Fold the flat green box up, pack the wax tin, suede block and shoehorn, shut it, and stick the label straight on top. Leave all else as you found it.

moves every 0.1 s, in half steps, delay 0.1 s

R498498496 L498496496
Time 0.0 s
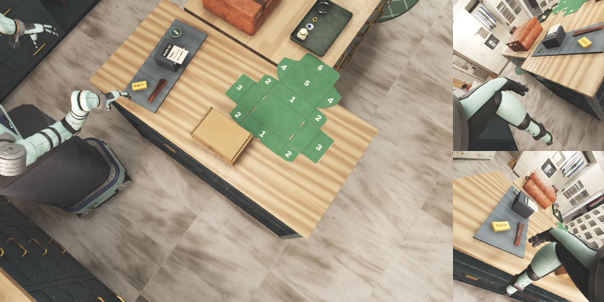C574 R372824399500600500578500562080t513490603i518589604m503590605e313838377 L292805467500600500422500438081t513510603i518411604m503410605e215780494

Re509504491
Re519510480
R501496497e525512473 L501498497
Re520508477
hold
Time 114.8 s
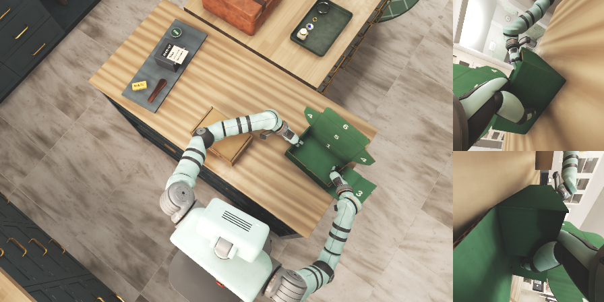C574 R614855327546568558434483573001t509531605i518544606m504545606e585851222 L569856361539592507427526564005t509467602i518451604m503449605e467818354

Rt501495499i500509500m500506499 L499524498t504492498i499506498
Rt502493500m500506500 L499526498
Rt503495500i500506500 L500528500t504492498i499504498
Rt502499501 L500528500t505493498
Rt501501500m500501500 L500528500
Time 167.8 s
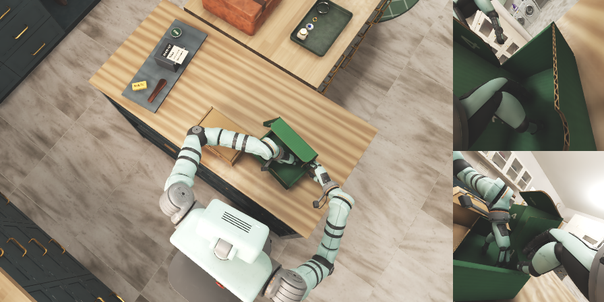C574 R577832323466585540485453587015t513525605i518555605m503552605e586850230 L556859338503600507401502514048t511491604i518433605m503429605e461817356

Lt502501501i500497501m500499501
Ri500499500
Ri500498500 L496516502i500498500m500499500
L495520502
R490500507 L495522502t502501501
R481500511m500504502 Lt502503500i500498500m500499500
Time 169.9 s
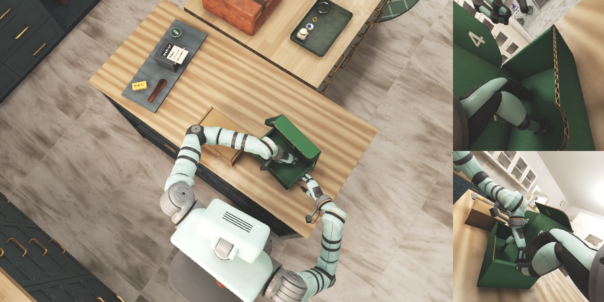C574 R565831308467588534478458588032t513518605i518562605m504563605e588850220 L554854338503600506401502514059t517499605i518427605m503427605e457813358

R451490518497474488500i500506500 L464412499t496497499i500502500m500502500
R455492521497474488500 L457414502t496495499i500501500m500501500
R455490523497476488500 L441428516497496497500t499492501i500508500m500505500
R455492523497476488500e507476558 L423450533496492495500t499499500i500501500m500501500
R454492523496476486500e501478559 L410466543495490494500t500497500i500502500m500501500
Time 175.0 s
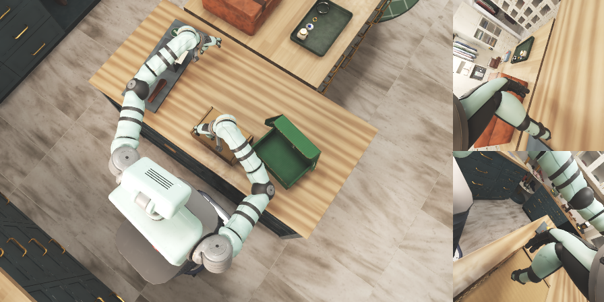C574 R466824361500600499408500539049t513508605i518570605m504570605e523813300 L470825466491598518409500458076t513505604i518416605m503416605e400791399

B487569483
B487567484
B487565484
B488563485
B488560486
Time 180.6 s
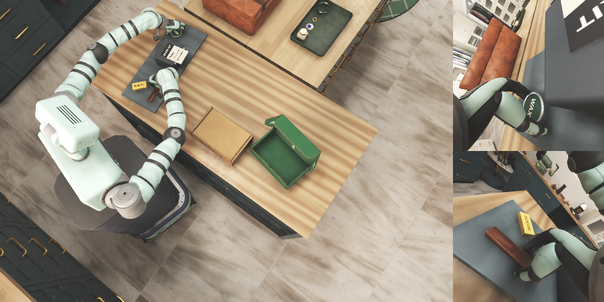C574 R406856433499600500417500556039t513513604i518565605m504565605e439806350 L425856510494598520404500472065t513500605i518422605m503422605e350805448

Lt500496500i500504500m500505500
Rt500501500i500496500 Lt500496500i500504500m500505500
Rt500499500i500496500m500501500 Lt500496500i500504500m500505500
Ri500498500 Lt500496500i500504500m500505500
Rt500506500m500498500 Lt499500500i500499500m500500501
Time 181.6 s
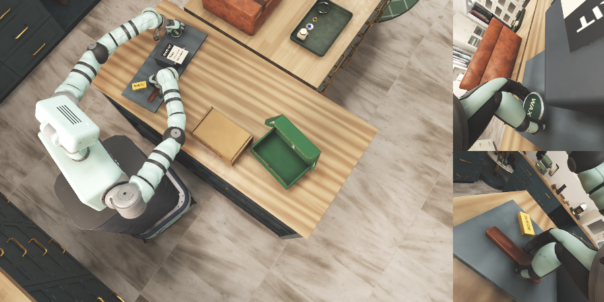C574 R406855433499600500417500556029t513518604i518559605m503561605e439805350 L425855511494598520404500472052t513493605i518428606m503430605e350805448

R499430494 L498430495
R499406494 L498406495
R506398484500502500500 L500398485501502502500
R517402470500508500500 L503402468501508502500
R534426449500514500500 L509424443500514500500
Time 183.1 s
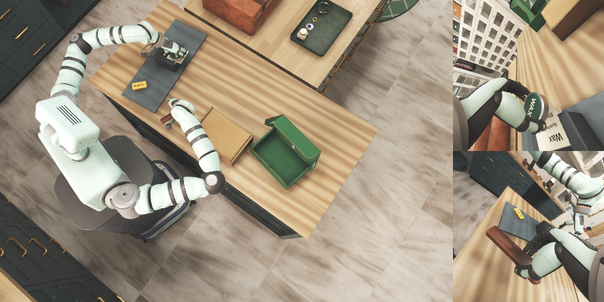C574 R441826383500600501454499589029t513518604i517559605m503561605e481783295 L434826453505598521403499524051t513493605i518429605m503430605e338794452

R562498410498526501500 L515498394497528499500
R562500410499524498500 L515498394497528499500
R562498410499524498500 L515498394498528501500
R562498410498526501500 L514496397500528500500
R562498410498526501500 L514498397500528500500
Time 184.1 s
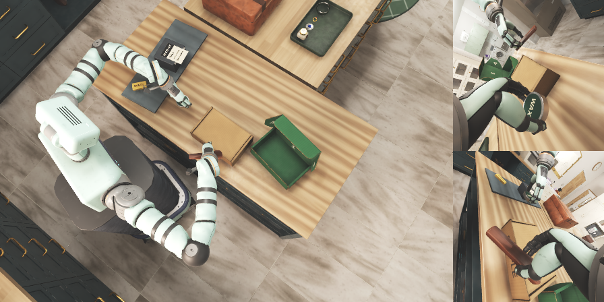C574 R474825336500600501498499600029t513518604i517559605m503561605e467772243 L443826398514598516427499569051t513493605i518429605m503430605e360797447

R559496413498526501500 L513496398498526501500
R544496434499520498500 L509496423500522500500
R519496469 L502496466
hold
L495498504497500499500
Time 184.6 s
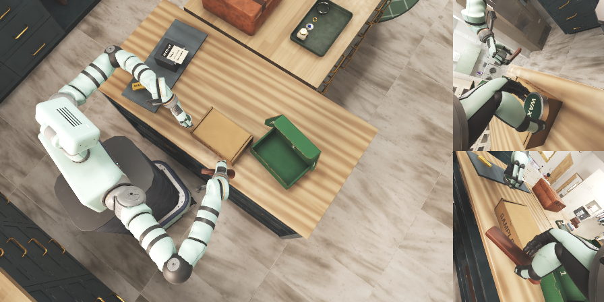C574 R486825320500600501515499599029t512518604i517559605m503561605e455764232 L446826379516598513440499580051t513493605i518429605m503430605e373798440

hold
hold
hold
hold
R495498502 L497498503
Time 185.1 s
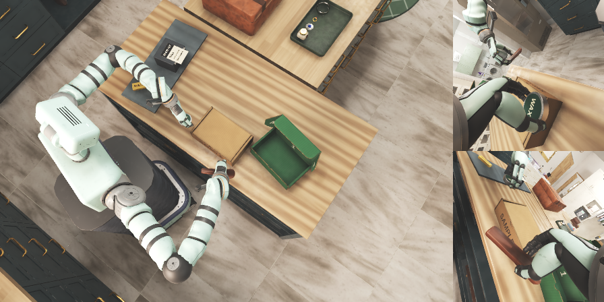C574 R485825320500600501515499599029t512518604i517559605m503561605e455764232 L446826379516598512440500580051t513493605i518429605m503430605e373798440

hold
hold
hold
hold
B500498501
B502492503
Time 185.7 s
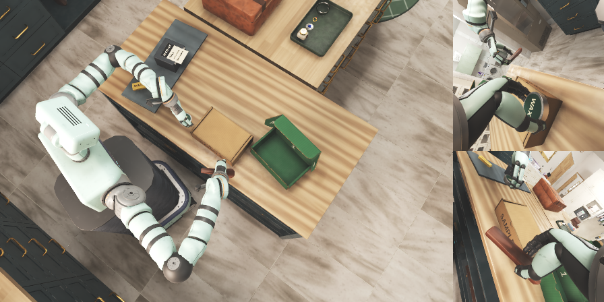C574 R485825321500600501515499599029t512518604i517559605m503561605e455764232 L446826379516598512440500580051t513493605i518429605m503430605e373798440

B504483506
B505474509
B506466512
Lt502486499i499509500m501505499 B508458514
B510451516
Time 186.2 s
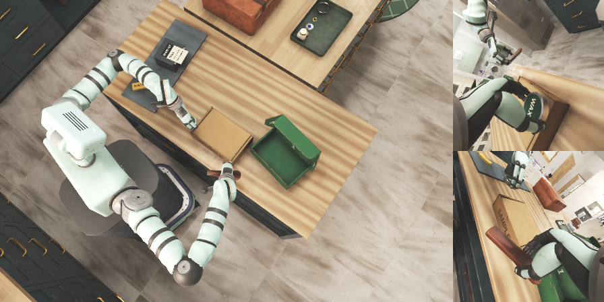C574 R495825317501600500512500599029t512518604i517559605m503561605e471764225 L454826374516598513438500578051t513493605i518429605m503430605e381798430

B511446518
B512442520
B514438522
B514436523
B514434523
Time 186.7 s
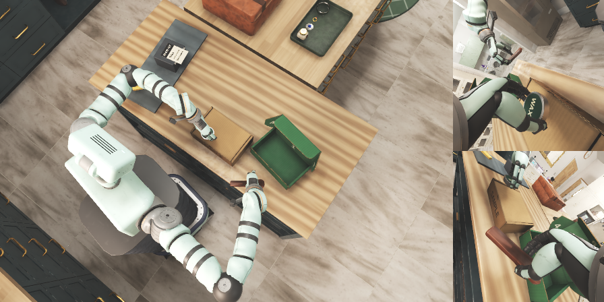C574 R518825307501600501505499600029t512518604i517559605m503561605e498764216 L473826362515598514433500574051t514493605i518429606m504430605e394798415

B514434523
B514435522
B513438521
B512441520
Lt499486499 B511446519
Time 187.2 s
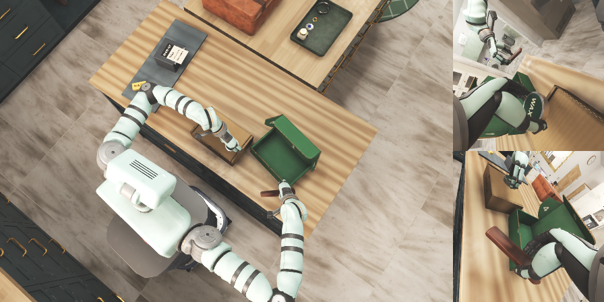C574 R551826298500600501495499600029t512518604i517559605m503561605e542764205 L502826348513598515426500567051t514493605i518429606m504430605e419798392

B510452517
B509459515
B507466512
B505474509
B504482506
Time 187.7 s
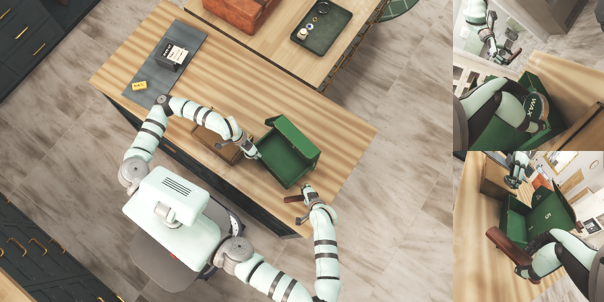C574 R571826294500600501489499599029t512518604i517559605m503561605e565764201 L519826341512598516422500563051t513493605i518429606m504430605e432798381

B502491503
hold
hold
L532512512
L574530521
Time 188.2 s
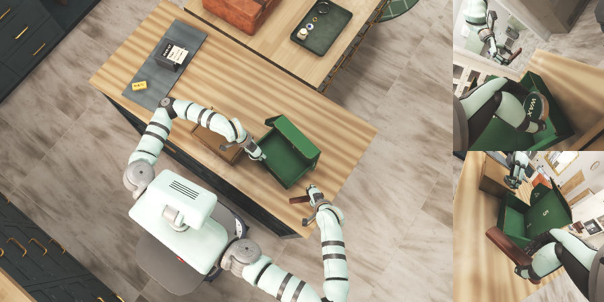C574 R573825294501600501489499599029t512518604i517559605m503561605e568764200 L521827341513598516422500562051t513493605i518429606m504430605e436799379

L578546522
L563556517501500497500
L531566510
L504574505
L495576502
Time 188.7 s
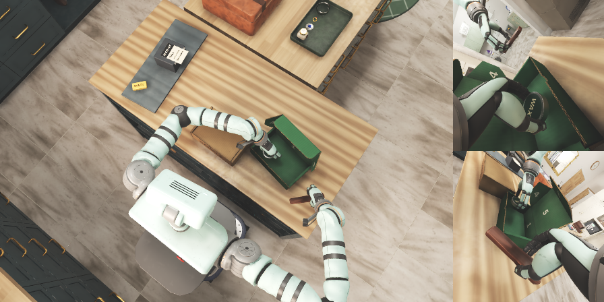C574 R574826294500600501489499599029t512518604i517559605m503561605e568764200 L537841345512598516422500562051t513493605i518429606m504430605e444807373

L496574500
L498554496
L499530498t501489499i500507499m500504499
L499512498t500496500i500502500m500501500
Lt500501500i500499500m500499500
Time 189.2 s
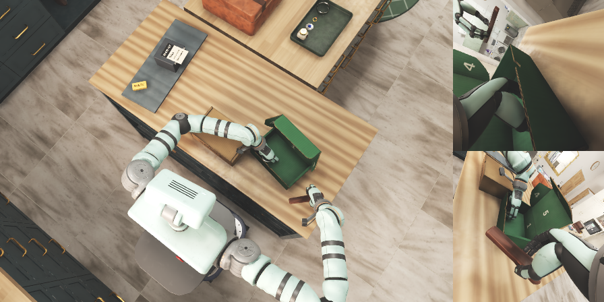C574 R574825294500600501489499599029t512518604i517559605m503561605e568764200 L537858346513598516422500562052t513494605i518429605m504430605e443817370

Rt499513497i500492498m500494498 Lt500501500i500498500m500498500
Lt500501500i500498500m500498500
Lt500502500i500498500m500497500
Lt500505500i500495500m500493500
hold
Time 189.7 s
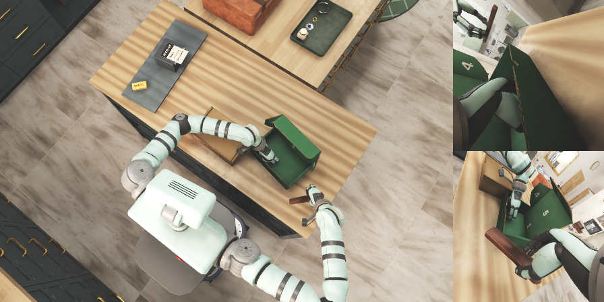C574 R574825294500600501489499599029t511518604i517558605m503560605e568764200 L537858345513598516422500562057t513496604i518426605m504428605e443818370

Lt500503500
hold
hold
hold
Rt501513497 L496462500
L496428500
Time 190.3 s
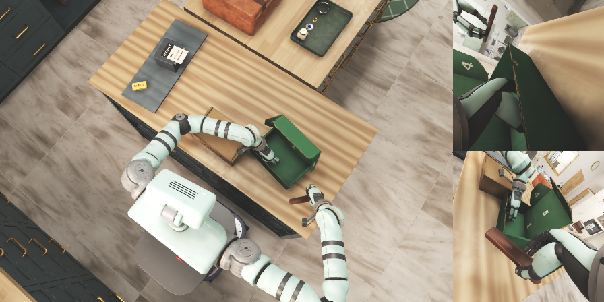C574 R574825294500600501489499599029t511518604i517558605m503560605e568764200 L537855346513598516422500562066t513500604i518422605m504421605e443816371

L493412494
L487408495t500497500i500503500m500503500
L467416510500490500500t500495500i500505500m500505500
L448432530501478502500t500495500i500505500m500505500
L435456545501470502500t500498500i500501500m500501500
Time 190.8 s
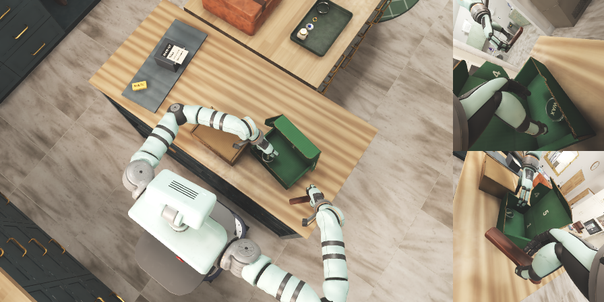C574 R574825294500600501489499599029t511518604i517558605m503560605e568764200 L530833348512598518417500555058t513496604i518426605m504426605e438802377

Rt502514498 L431476556498466501500t500495500i500503500m500502500
L430486558498464501500t500498500i500501500
L430488558500464500500t500496500i500503500e426490516
L430488558500464500500t500499500i500501500e426490512
L429490557500466500500t500501500i500499500e426486507
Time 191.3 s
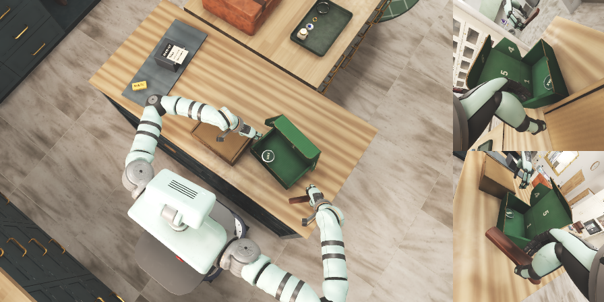C574 R574825294500600501489499599029t512518605i518558605m503560605e568764200 L511829364506598520403501524052t513493605i518429605m504427605e417797383

L427492557501464502500t500501500i500499500e427484503
L427494557501464502500
L427494557500464500500
L426496556500464500500
L428496555501464502500
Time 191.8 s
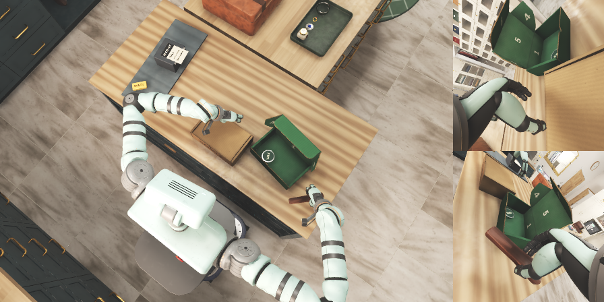C574 R574825294500600501489499599029t512518605i518558605m503560605e568764200 L493828379499598521400501493053t513493605i518428605m504427605e400793383

L428494555501466502500
L426494556500466500500
L426496556500464500500
L426496554501464502500
L427496551501464502500
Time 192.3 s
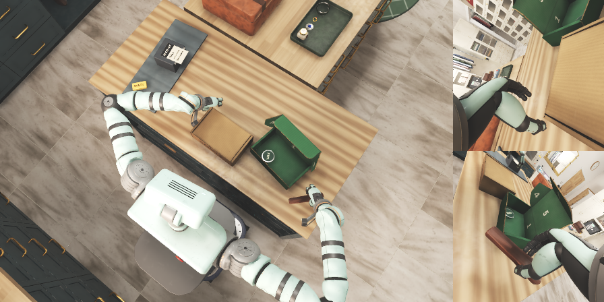C574 R573825294500600501489499599029t512518605i518558605m503560605e568764200 L471827396491598519410500457053t513493605i518428605m504427605e379785377

L426496549500464500500
L422498546500464500500
L419498544500464500500
L418498542501464502500
L417498540501464502500
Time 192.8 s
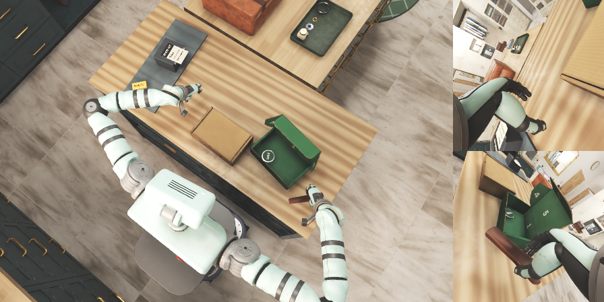C574 R573825294500600501489499599029t512518605i518558605m503560605e568764200 L449827410485598515430500428053t513493605i518428605m504427605e367777368

L417498536500464500500
L417498536500464500500
L415500536501464502500
L415500535501464502500
L415498535500464500500
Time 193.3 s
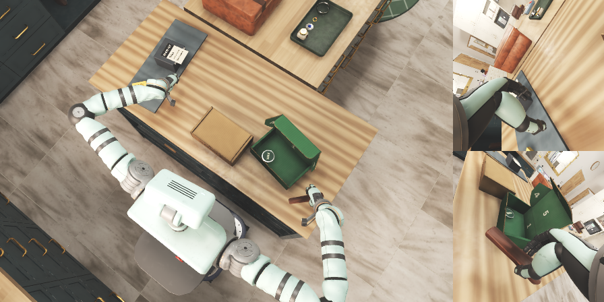C574 R573825294500600501489499599029t512518605i518558605m503560605e568764200 L425828420481598509459500409053t513493605i518428605m504427605e359769360

L415498535500464500500
L415498535501466502500
L415500536501466502500
L417500536500464500500
L416500534500464500500
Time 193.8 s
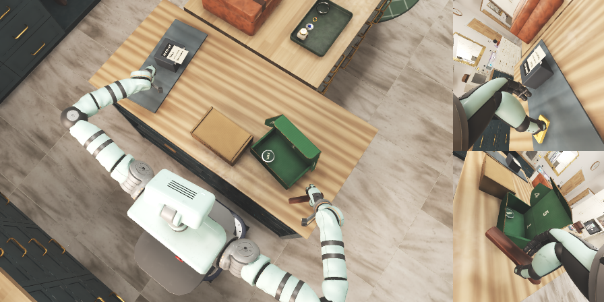C574 R573825294500600501489499599029t512518605i518558605m503560605e568764200 L404828429480598502489500401053t513493605i518428605m504427605e357766356

L416506534501464502500
L426524530501468502500
L441546525501476502500
L465566514503486501500
L488572503
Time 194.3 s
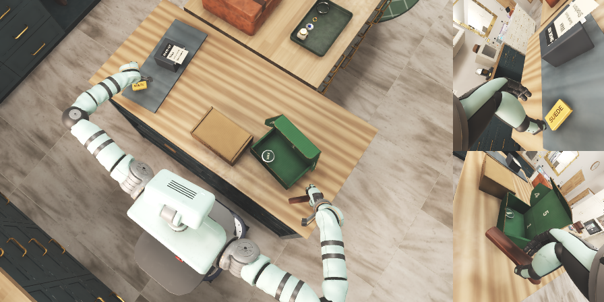C574 R573825294500600501489499599029t512518605i518558605m503560605e568764200 L384839438480598496519500402053t513493605i518428605m504427605e357770358

L499546498
hold
L500498496500500500500
L501496497
hold
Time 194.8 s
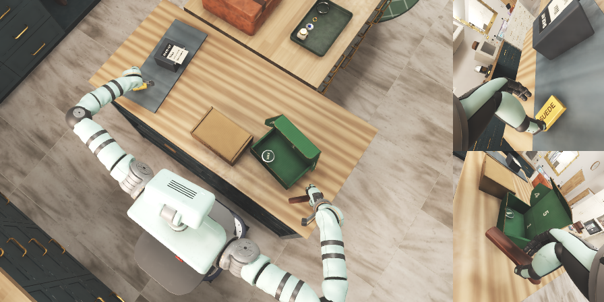C574 R573825294500600501489499599029t512518605i518558605m503560605e568764200 L383845438480598496519500402053t513493605i518428605m504427605e357773359

L501500497
L499518494500504500500
L497536493500506500500
L498540495
L498534496t500497500i500503500m500503500
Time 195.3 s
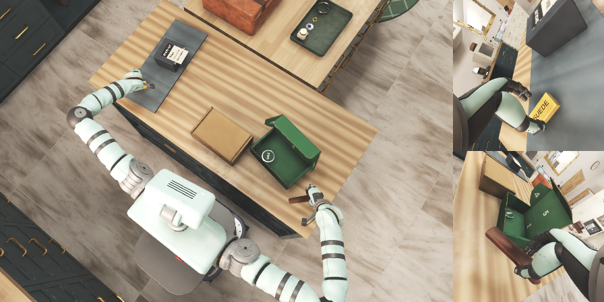C574 R573825294500600501489499599029t512518605i518558605m503560605e568764200 L383851437480598497516500401053t513493605i518428605m504427605e357774360

L499524498t500495500i500505500m500505500
L499514498
Lt500496500m500501500
Lt500499500m500501500
Lt500496500i500503500m500502500
L499498498t500501500i500501500m500501500
Lt500498500i500502500m500502500
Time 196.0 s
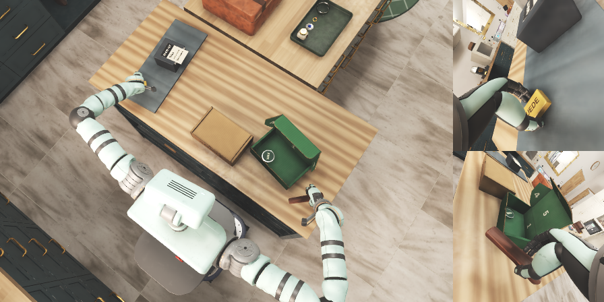C574 R573825294500600501489499599029t512518605i518558605m503560605e568764200 L383856437480598497516500401041t513487605i518434605m504433605e358778361

Lt500496500i500505500m500505500
hold
Lt500496500i500505500m500505500
Lt500496500i500505500m500505500
Lt500501500i500506500m500505500
Lt500498500i500502500m499500500
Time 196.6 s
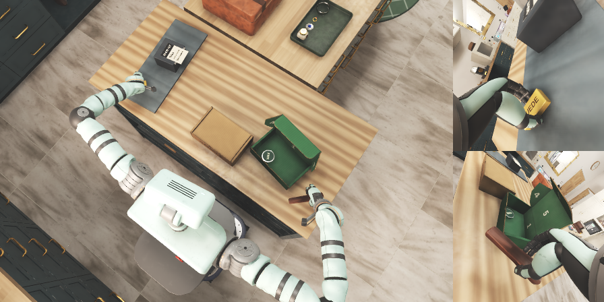C574 R573825294500600501489499599029t512518605i518558605m503560605e568764200 L383856437480598497516500401033t513484605i518438606m504439605e358778361

Lt500491498i500505498m500501499
Lt501485497i500507498m500502499
Lt501485497i500508498m500504499
L499492498i500509498m500505499
L499472498
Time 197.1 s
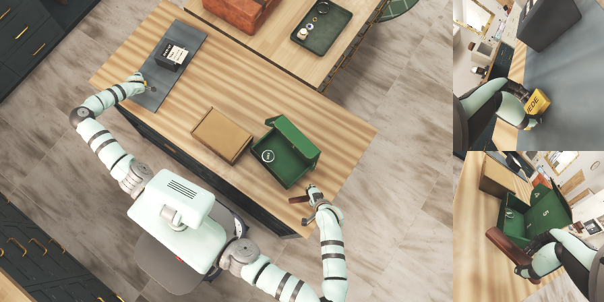C574 R573825294500600501489499599029t512518605i518558605m503560605e568764200 L383856437480598497516500401031t513482604i518439605m504439605e358778361

L501448497
Rt500514496 L500422496
L504402494500502500500
L519400489500508500500
L540412482500516500500
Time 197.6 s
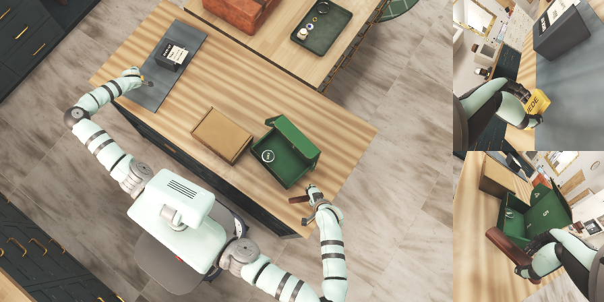C574 R573825294500600501489499599029t512518604i518558605m503560605e568764200 L384840437479598497516500401030t513482604i518440605m504439605e357769357

L562442472500524500500
L580472463500530500500
L590488461500534500500
L591496458498536501500
L589498459497536499500
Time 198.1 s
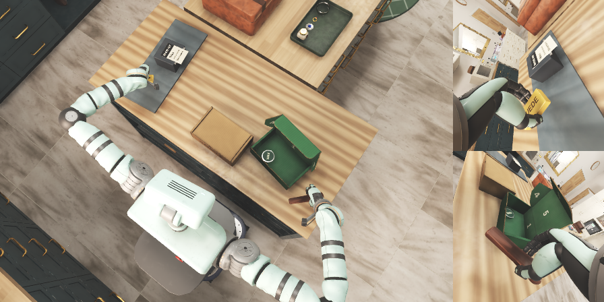C574 R573825294500600501489499599029t512518604i517558605m503560605e568764200 L405827428479598503488501401030t513482604i518440605m504439605e357765356

L589498459499536498500
L591498458499536498500
L591498458499536498500e520524528
L589498459500536500500
L589496459499536498500
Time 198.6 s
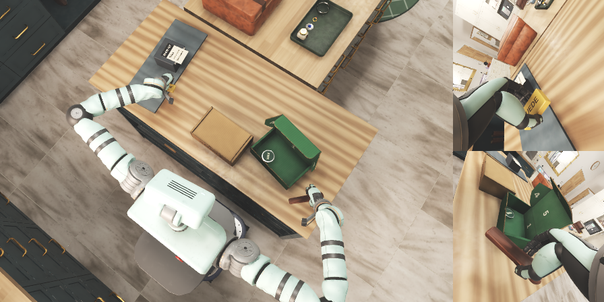C574 R573825294500600501489499599029t512518604i517558605m503560605e568764200 L428827418481598509458500409030t513482604i518440605m504439605e360770361

L589496459499534498500
L588498457500534500500
L586498456500536500500
L584498453499536498500
L582498449499536498500
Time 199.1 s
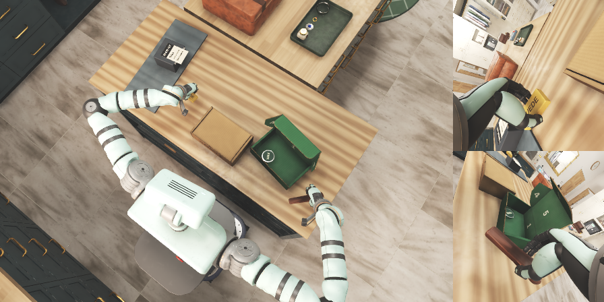C574 R573825294500600501489499599029t512518604i518558605m503560605e568764200 L455827406485598515427499431030t513482604i518440605m504439605e372782373

L579498446499536498500
L578498445499534498500
L576498441499534498500
L576498439500536500500
L576500439500536500500
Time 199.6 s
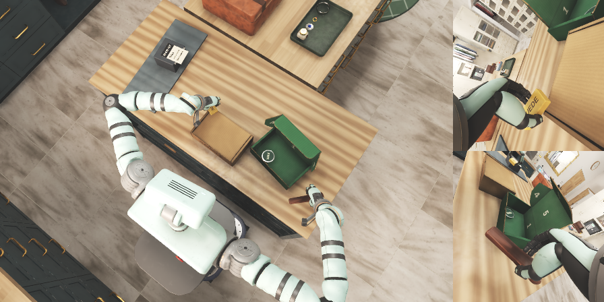C574 R573825294500600501489499599029t512518604i518558605m503560605e568764200 L476827392491598519410500457030t513482604i518440605m504439605e385788379

L575500437499536498500
L573500438499536498500
L573498438499534498500
L572500436499534498500
L572500436499536498500
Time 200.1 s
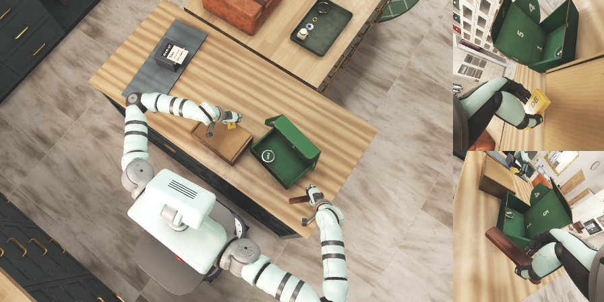C574 R574825294500600501489499599029t512518604i518558605m503560605e568764200 L498828375497598521401499490030t513482604i518440605m504439605e405794383

L571500434499536498500
L569502434502534499500
Rt502514497i500493499 L569502434502534499500
L566504433499536498500
L566504433499536498500
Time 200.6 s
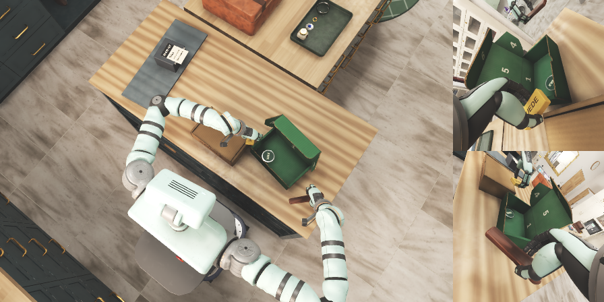C574 R574825294500600501489499599029t512518604i518559605m503560605e568764200 L519829357504598521403499524030t513482604i518440605m504439605e428798381

L566504433499534498500
L566504433499534498500
L566504433499536498500
L565504431499536498500
L563504432499534498500
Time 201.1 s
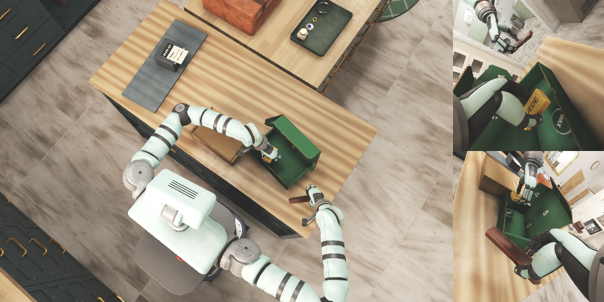C574 R574825294500600501489499599029t513518604i518559605m503560605e568764200 L539832338511598518417499555030t513482604i518440605m504439605e449801372

L559504438499532498500
L535500462499520498500
hold
hold
hold
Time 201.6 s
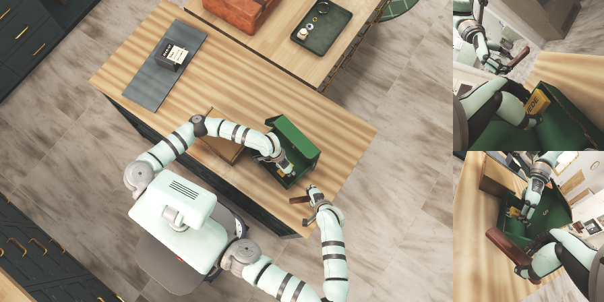C574 R574825293500600501489499599029t513518604i518559605m503560605e568764200 L551833325514598514431500573030t513482604i518440605m504439605e463802362

hold
hold
Rt500514497i500492498 L500498500
hold
L498496501
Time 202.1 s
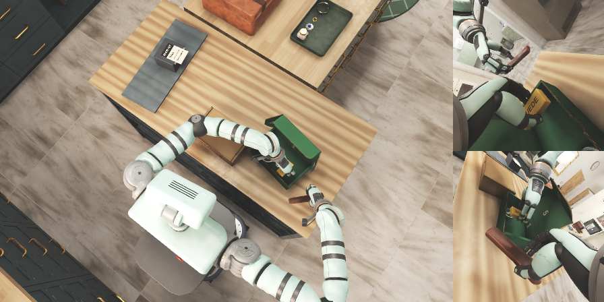C574 R574825294500600501489499599029t513518604i518559605m503560605e568764200 L552833325515598514431500573030t513482604i518440605m504439605e463802362

hold
Li499509498m500505498
hold
L502514504
L508544512
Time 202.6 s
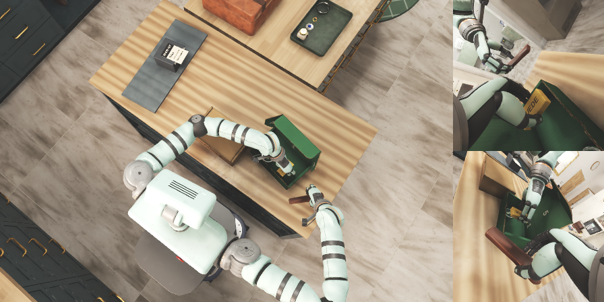C574 R574825294500600501489499599029t513518604i518558605m503560605e568764200 L552833326515598514431500573030t513482604i517440605m503440605e463803361

L510562513
L503568507
L498568501
L496562500
L496548500502500499500
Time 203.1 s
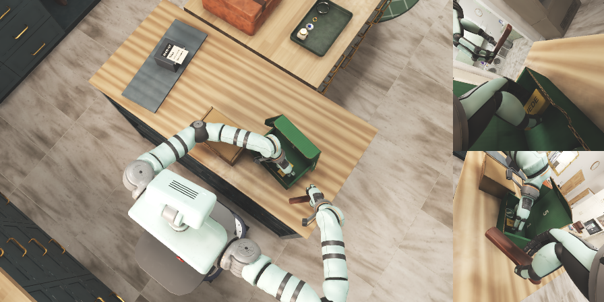C574 R574825294500600501489499599029t513518604i518558605m503560605e568764200 L554852328515598514431500573030t513483604i517440605m503440605e462813358

L497532499
L497516499t500493499i500504499m500503499
Lt499500500i500501500m500501500
Lt500501500i500499500m500499500
Lt500501500i500498500m500498500
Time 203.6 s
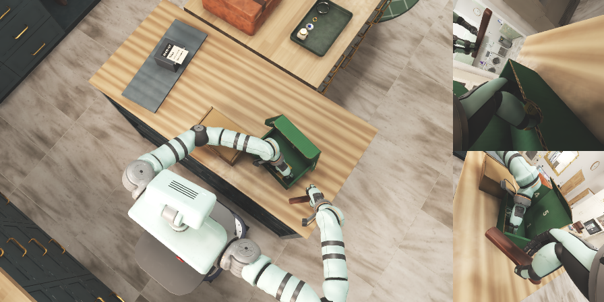C574 R574825294500600501489499599029t513518604i518558605m503560605e568764200 L554858328515598515431500573032t513484605i517439605m503440605e462816357

Lt500501500i500497500m500497500
L497498499t500502500i500497500m500497500
Lt500504500i500494500m500496500
Li500493500m500496500
Li501493500
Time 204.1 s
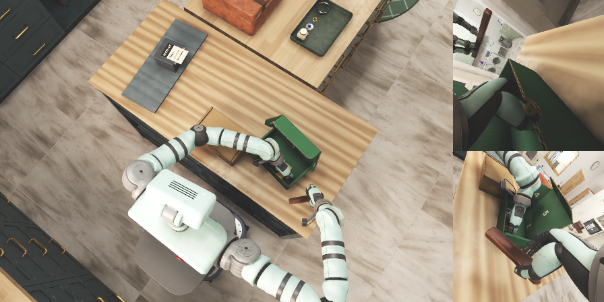C574 R574825294500600501489499599029t513518604i518558605m503560605e568764200 L554859328515598515431500573040t512487605i517435605m503435605e462816357

hold
Li501497501
hold
hold
hold
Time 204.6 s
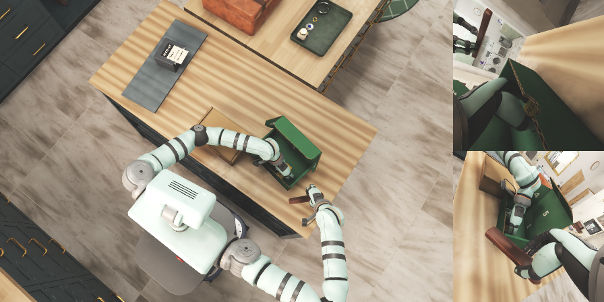C574 R574825294500600501489499599029t513518604i518558605m503560605e568764200 L554858328515598514431500573045t512489605i518430606m503433605e462816357

L497464499i501500500
L497428499i500501500
L494408492i500503500
R495496502500502500500 L487404491498496501500t500504500i499499500m500496500
R485500516500510500500 L471416504493486499500t500506500i499496500m500494500
